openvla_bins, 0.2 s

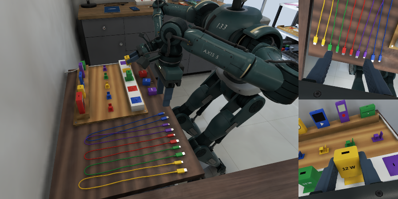R -121 -229 1119, -88 47 10, -23 -59 77, 37. L 45 -10 628, -9 80 60, -25 -60 76, 56. Base. Camera 614, 0 -79 -62

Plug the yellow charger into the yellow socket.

122 135 132 123 109 148 63 128 128 128 128 128 128 130 128 128 128
